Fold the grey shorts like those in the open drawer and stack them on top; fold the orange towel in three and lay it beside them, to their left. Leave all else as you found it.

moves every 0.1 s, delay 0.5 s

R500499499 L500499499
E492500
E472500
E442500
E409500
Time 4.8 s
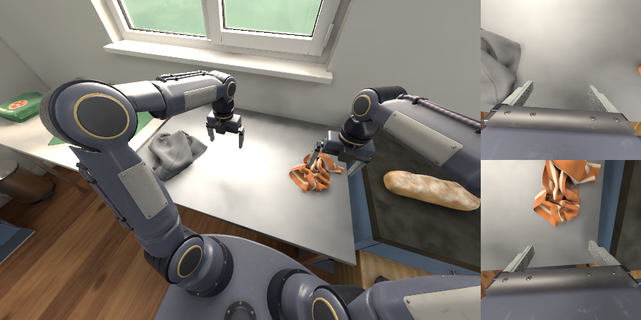C552 R574605326500600500595500469110e585534249 L488615363500600500595500469110e447535299 E518552

E379501
E359501
E346501
E345501
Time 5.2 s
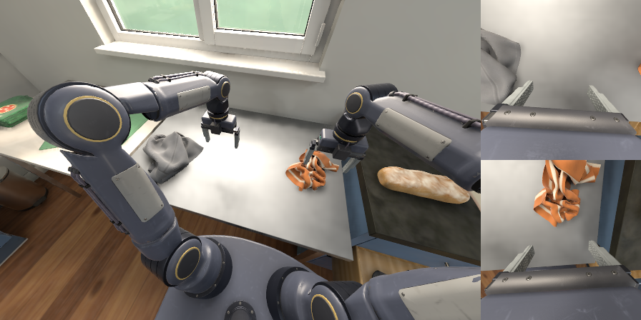C552 R569605330500600500597500475110e584534254 L481614362500600500597500475110e444535296 E515552

E353501
E372500
E399500
E432500
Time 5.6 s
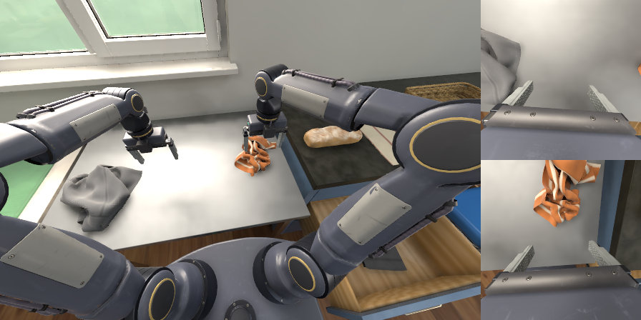C552 R512605349500600500597500526110e563534291 L420614334500600500597500526110e420535259 E486552

hold
hold
hold
hold
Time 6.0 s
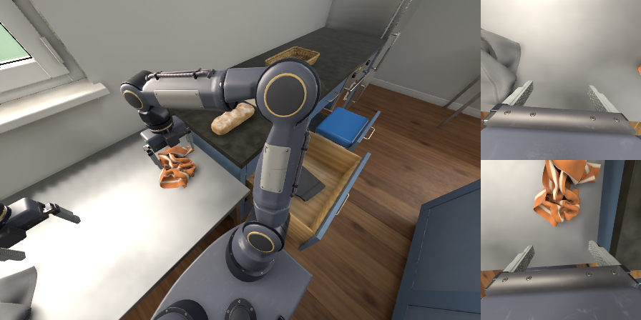C552 R442605333500600500564500577110e518533315 L376614267500600500564500577110e419535206 E450552

hold
hold
hold
E507500
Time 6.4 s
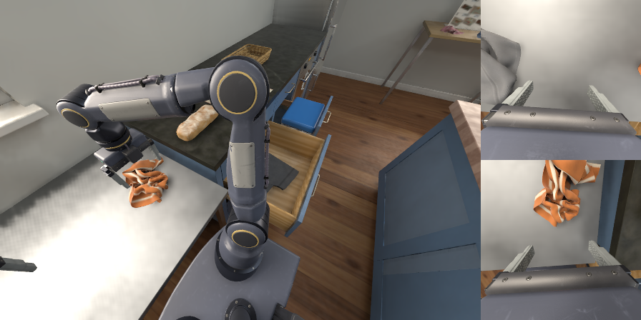C552 R426605321500600500550500587110e503533316 L371614244500600500550500587110e425535191 E440552

E525500
E553500
E585500
E615500
E638500
E654500
E660500
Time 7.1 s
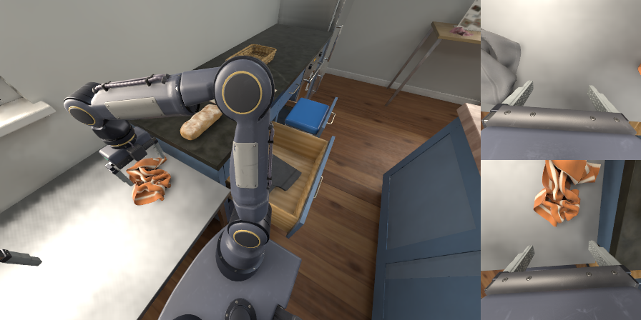C552 R430605325500600500554500584110e507533316 L372614251500600500554500584110e423535195 E443552

E657500
E646500
E625500
E596500
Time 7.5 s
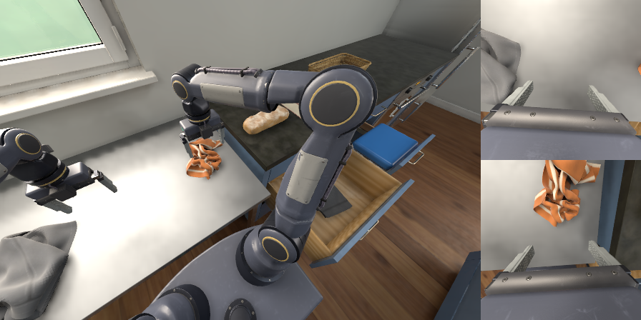C552 R482605348500600500587500549110e546533304 L397614310500600500587500549110e416535237 E471552

E562500
hold
hold
hold
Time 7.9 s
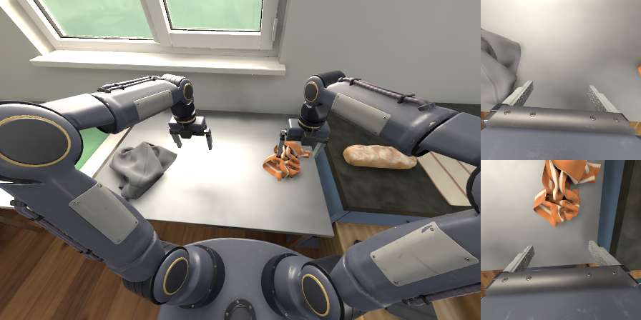C552 R551605340500600500600500492110e579533268 L458614356500600500600500492110e433535285 E505552

hold
hold
hold
hold
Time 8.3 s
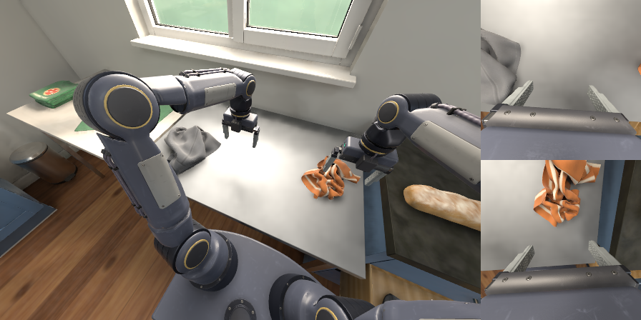C552 R584605317500600500591500459110e587533240 L503614364500600500591500459110e455535305 E525552

B500504500
B499513500
B499526500
L497500500 B499539500
B498549501
B497557501
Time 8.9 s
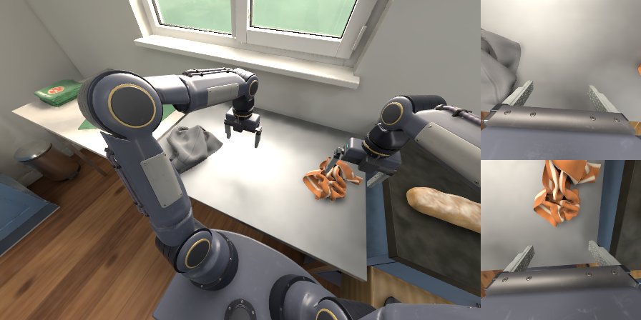C552 R585605317500600500591500458110e587533239 L504614364500600500591500458110e456535306 E525552

B497561501
B498563500
B498563500
B498560501
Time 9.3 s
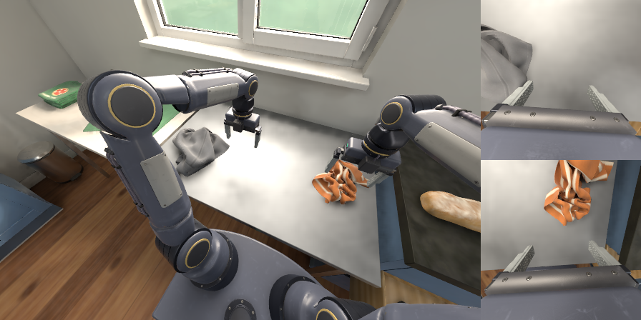C552 R585605317500600500591500458110e589533239 L504614364500600500591500458110e458535305 E525552

B498552501
B498542501
B498532500
B499519500
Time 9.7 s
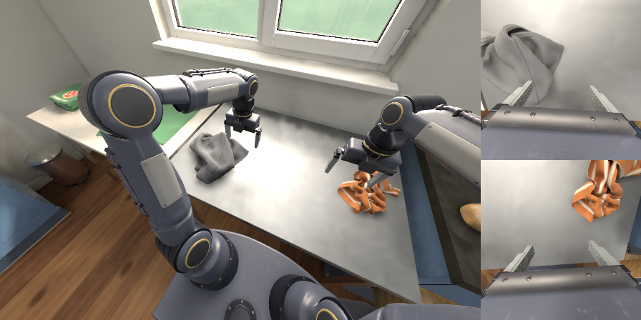C552 R585605317500600500591500458110e590533238 L504614364500600500591500458110e459535304 E525552

hold
hold
hold
hold
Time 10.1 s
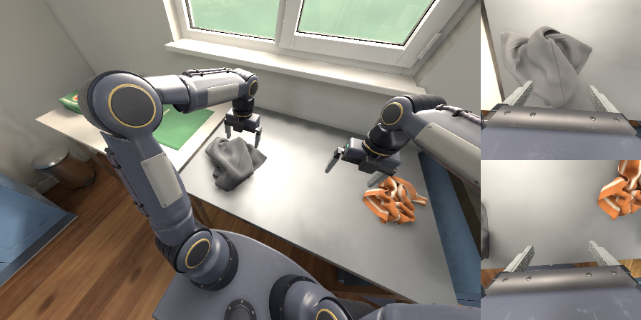C552 R585605317500600500591500458110e589533238 L504615364500600500591500458110e458535305 E525552

hold
hold
hold
E496500
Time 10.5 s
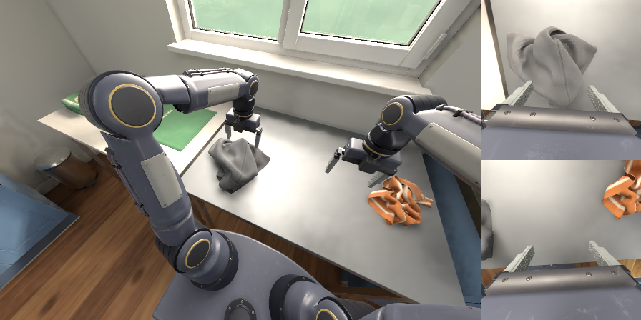C552 R585605317500600500591500458110e587533239 L504614364500600500591500458110e456535306 E525552

E481500
E456499
E427499
E397498
E371497
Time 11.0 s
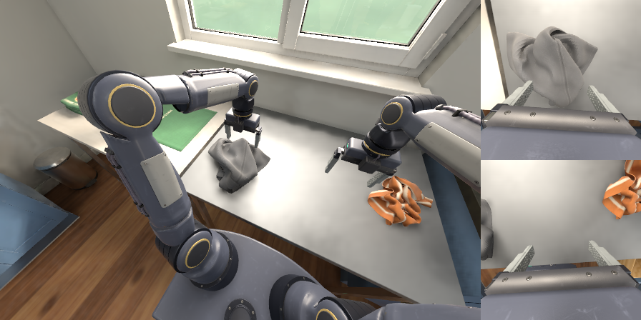C552 R585605317500600500591500458110e587533239 L504614364500600500591500458110e456535306 E525552

E350497
E338497
E332497
E335497
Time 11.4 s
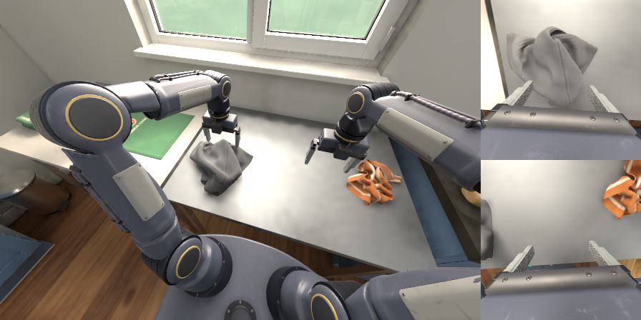C552 R567605331500600500597500477110e584534256 L478614362500600500597500477110e442535295 E514552

E345497
E361497
E384497
E413498
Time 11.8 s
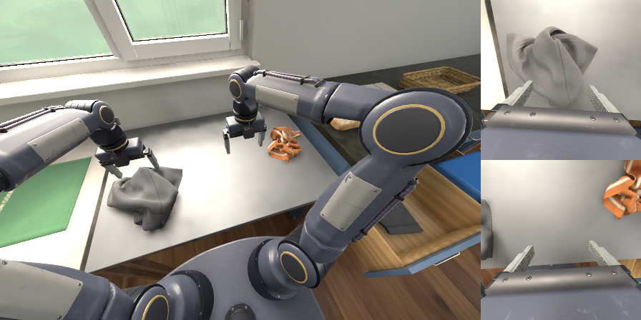C551 R495605349500600500592500539110e554534299 L406615321500600500592500539110e417536246 E477551

E445499
hold
hold
hold
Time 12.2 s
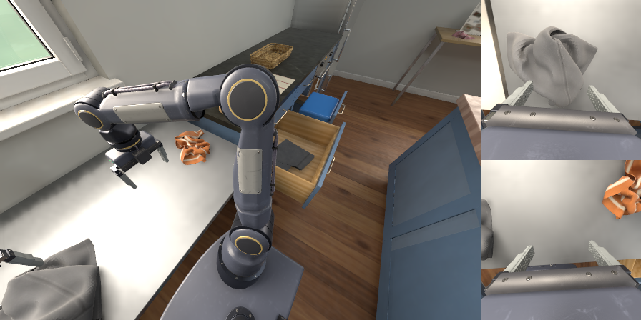C550 R425605319500600500548500587110e502534315 L371615242500600500548500587110e426536190 E439550

hold
hold
hold
hold
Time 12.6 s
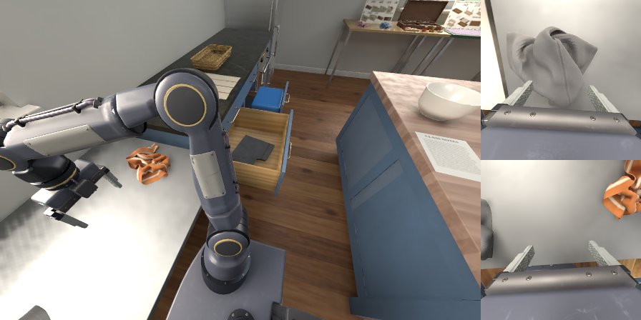C550 R406605298500600500526500597110e482534313 L372615210500600500526500597110e438536172 E425550

E510500
E532502
E563504
E595507
E624508
E644510
E653510
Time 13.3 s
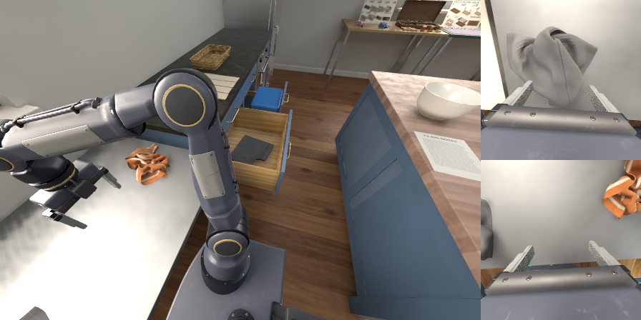C550 R406605299500600500527500596110e483534313 L372615212500600500527500596110e437536173 E426550

E652510
E639509
E617508
E587506
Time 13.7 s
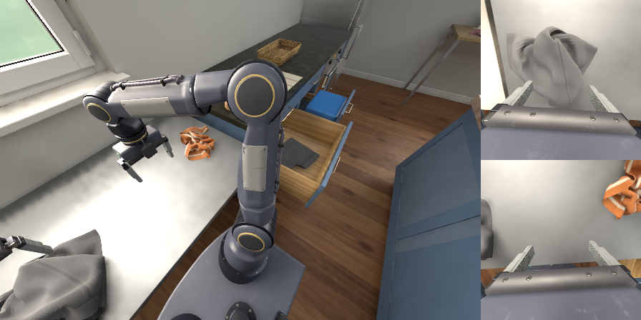C552 R441605332500600500563500577110e517534315 L375615266500600500563500577110e420536205 E450552

E552504
hold
hold
hold
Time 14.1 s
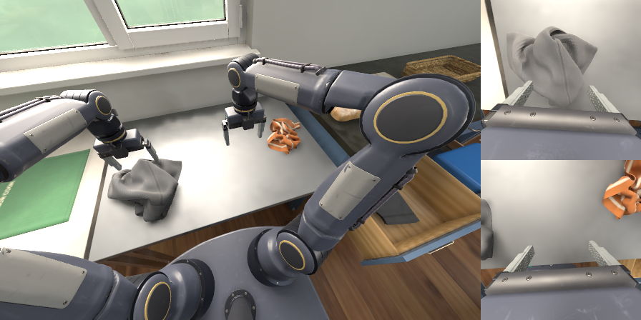C554 R505604350500600500595500531110e559533295 L414614330500600500595500531110e418535254 E482554

hold
hold
hold
R500499499 L500499499
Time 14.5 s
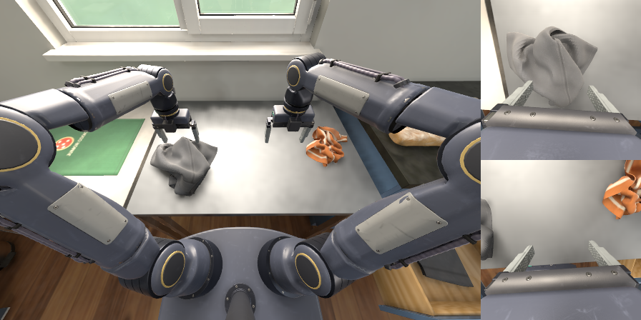C555 R540604345500600500600500502110e575533276 L447613352500600500600500502110e429534279 E499555

R500496499e500497501 L500496499e500497501
R500490499e500491501 L500490499e500491501
R500484499e500484501 L500483499e500484501
R500478499e500480500 L500478499e500480500
R500473499e499478500 L500473499e500478500
R500474499e499478500 L500474499e500479500
R500477499e500479501 L500477499e501479501
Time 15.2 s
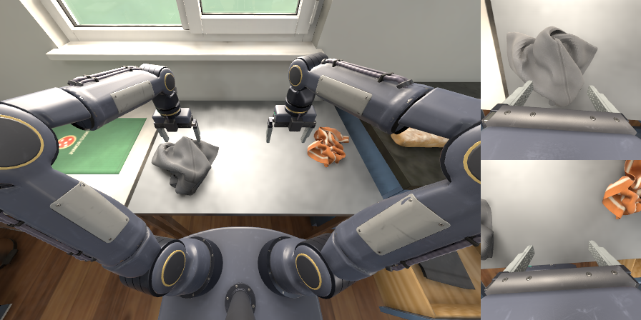C555 R541604344500600500600500501110e576532275 L448613353500600500600500501110e429534280 E500555

R500479499e500480501 L500480499e501479501
R500479499e500479501 L501479499e500479501
R500479499e500479501 L501479499e500479501
R501478499e500479500 L500478499e500479501
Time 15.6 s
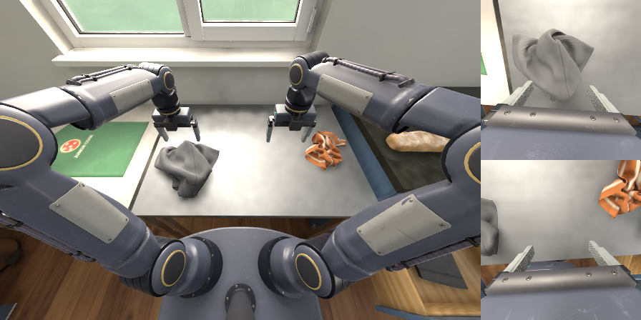C555 R541602344500600500600500501110e576532275 L448612353500600500600500501110e429534279 E500555

R501478499e500479500 L500478499e500479501
R500479499e500479500 L500478499e500479501
R500480499e500479501 L500479499e500479501
R500479499e500479501 L500479499e500479501
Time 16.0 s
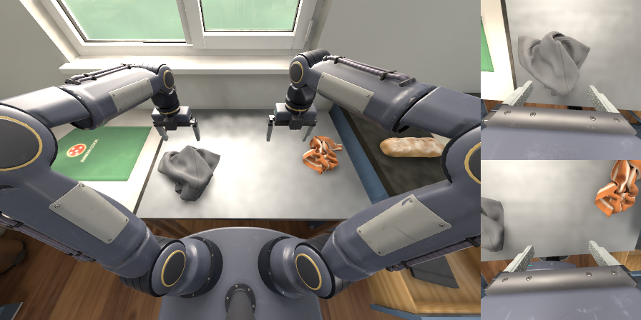C555 R541602344500600500600500501110e576532275 L448612353500600500600500501110e429534279 E500555

R500479498e500479501 L500480499e500479501
R500483498e499479501 L500483499e500479502
R500489499e499484501 L500489499e501484502
hold
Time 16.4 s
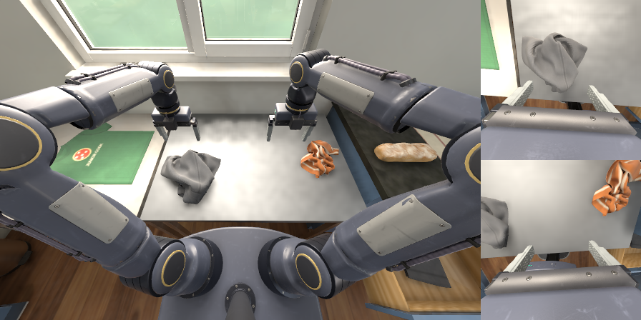C555 R541602344500600500600500501110e576532275 L448612353500600500600500501110e429534279 E500555

hold
hold
hold
hold
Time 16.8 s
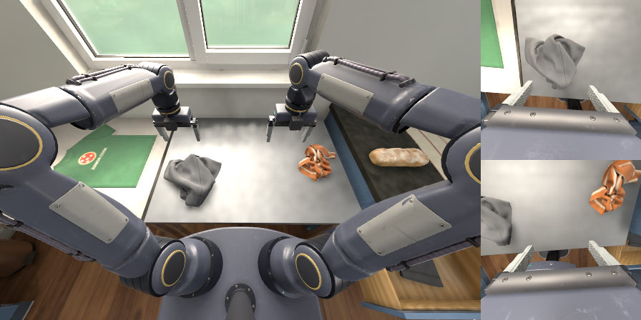C555 R541603344500600500600500501110e576531275 L448612353500600500600500501110e429533279 E500555

L503514488500500500493
L506530477500500500487
L507538472
L507537473500500500480
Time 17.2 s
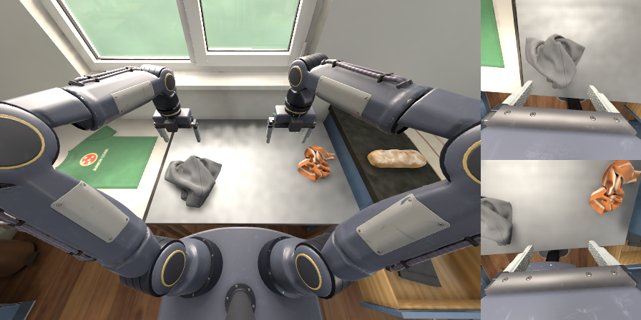C555 R541604344500600500600500501110e576532275 L448614353500600500600500501110e429534280 E500555

L506537474
L507538473500500500489
R500499499 L507537473
L507536473501500500493
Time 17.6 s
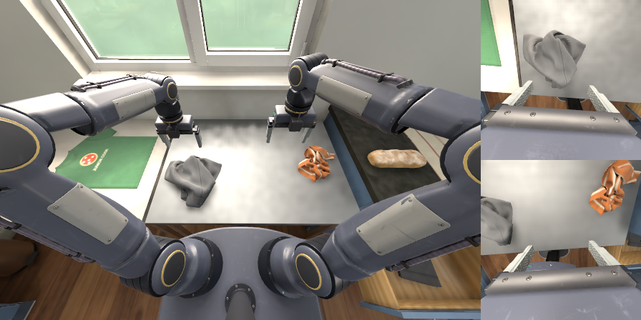C555 R541604344500600500600500501110e576532275 L449620349500600500600500501110e429534278 E500555

L507536474
L507536474500500500494
L506537474
L506534475
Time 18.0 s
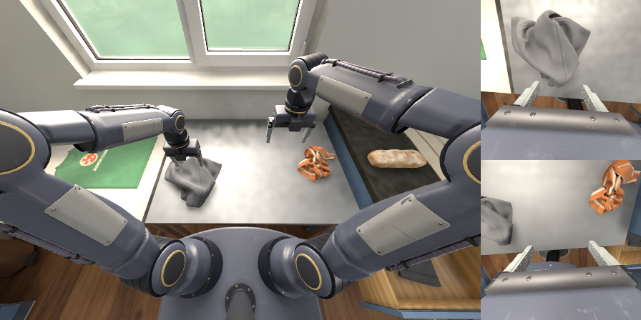C555 R541604344500600500600500501110e576532275 L452637338500600500600500501083e429534277 E500555

L504520484
L502506493
L500500498
hold
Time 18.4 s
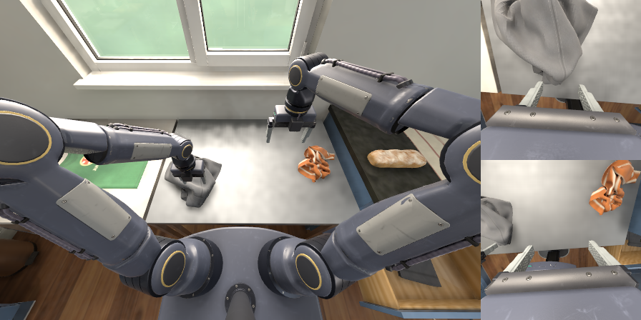C555 R541604344500600500600500501110e576532275 L455653327500600500600500501070e430535282 E500555

hold
hold
hold
hold
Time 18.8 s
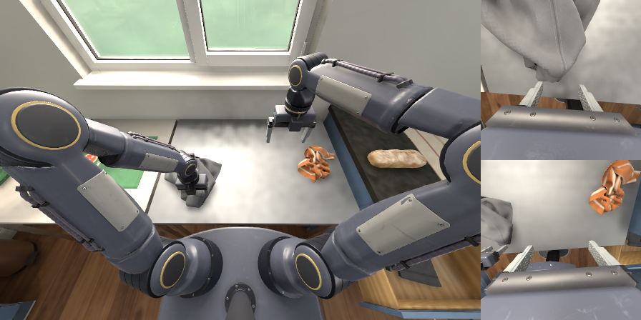C555 R541604344500600500600500501110e575532275 L457662320500600500600500501070e433536288 E500555

hold
L499512499
L498525499500500500503
L498531499
L498530499501500500505
L498530498
L498527498
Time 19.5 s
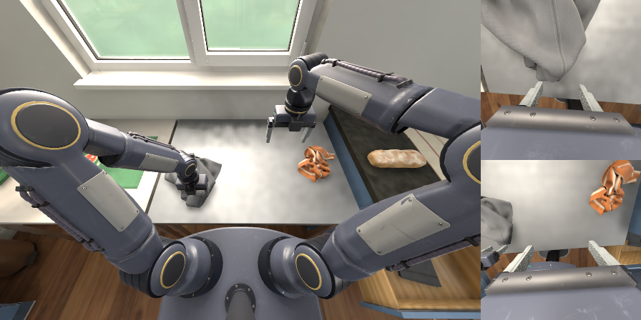C555 R541604344500600500600500501110e576532275 L457662320500600500600500501070e433536288 E500555

L499517499
hold
hold
hold
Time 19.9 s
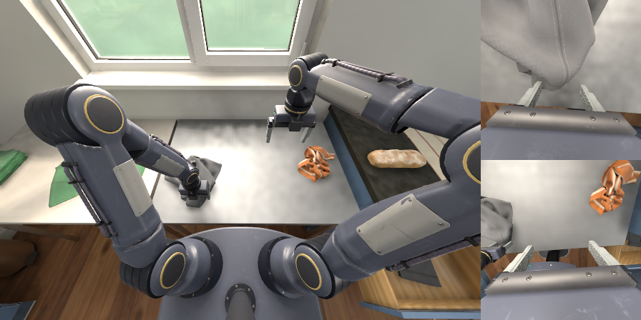C555 R541604344500600500600500501110e576532275 L456676320500600500600500501075e439542300 E500555

L500500499500500500460
L500500499500500500460
L500499499500500500460
hold
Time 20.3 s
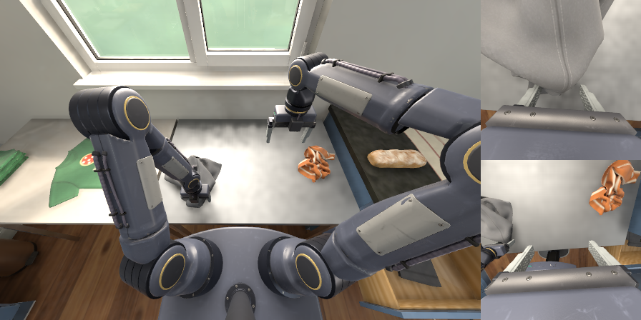C555 R541604344500600500600500501110e575532275 L455682320500600501600500501075e445547308 E500555

L500500499500500499460
L500500499500500499460
L500500499500500500490
L500499499500500500490
L500499499500500500490
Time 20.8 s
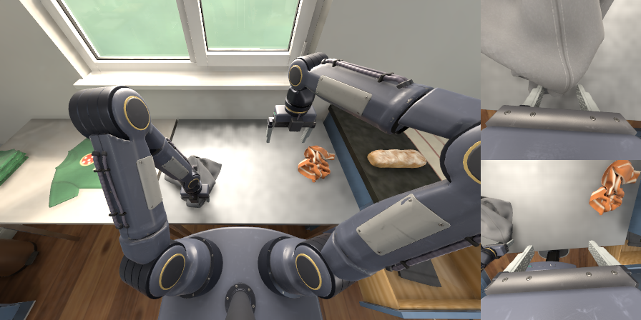C555 R541604344500600500600500501110e576532275 L455682320499600500600501501062e446547308 E500555

L500500499500500500494
L500500499500501500490
L500499500500501500494
L500499499500500500500
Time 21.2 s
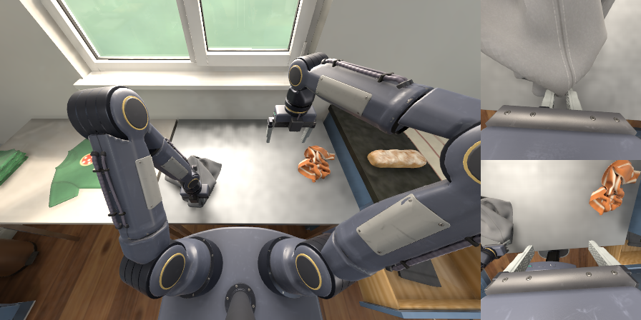C555 R541604344500600500600500501110e576532275 L455682319500600500600500501013e445547308 E500555

L500500499500499500493
L500500499500500500492
hold
hold
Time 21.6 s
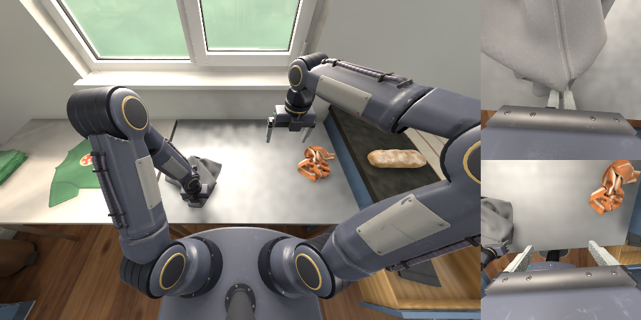C555 R541604344500600500600500501110e576532275 L455682320500600500600500500007e445547308 E500555

hold
hold
hold
hold
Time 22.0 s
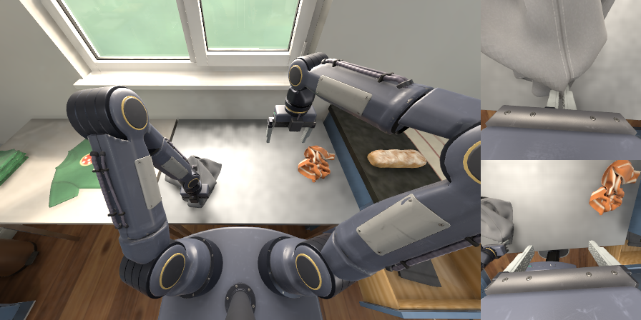C555 R541604344500600500600500501110e576532275 L455682320500600500600500500006e444547308 E500555

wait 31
L500484503501500500500
L500468507502500500500
L501461508502500500500
L501461508502500500500
L502461509502500500500
L502462509502500500500
L502460510
L502461509502500500500
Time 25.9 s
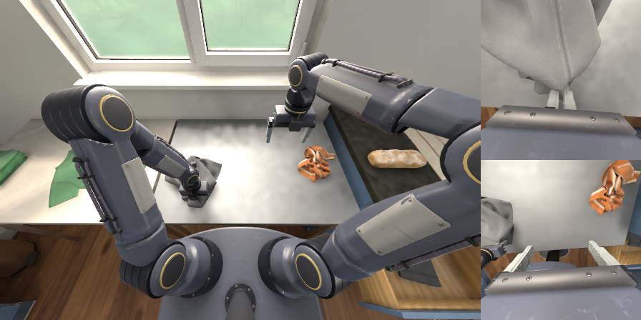C555 R541604344500600500600500501110e575532275 L455676321500600502600500500006e440543301 E500555

L503461510
L503461510502500500500
L503461510502500500500
L504460510503500500500
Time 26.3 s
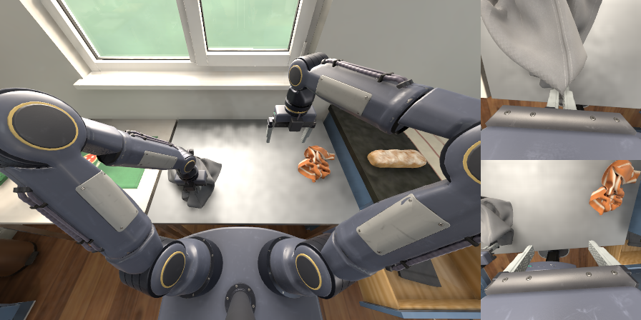C555 R541604344500600500600500501110e576532275 L456659325500600505600500500006e432536285 E500555

L504460510505500500500
L505459511507500500500
L506459512507500500500
L507460512508500500500
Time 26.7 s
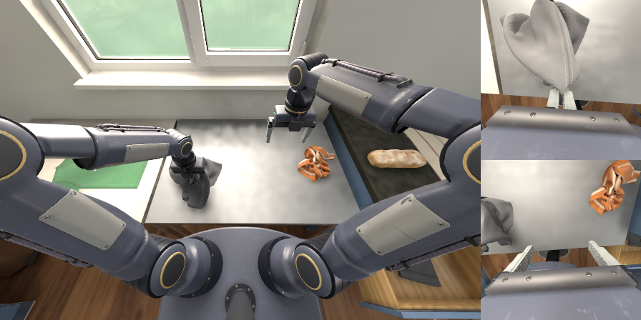C555 R541604344500600500600500501110e576532275 L457644329500600506600500500006e429533273 E500555

L508459512508500500500
L509459512508500500500
L511460512508500500500
L512459512508500500500
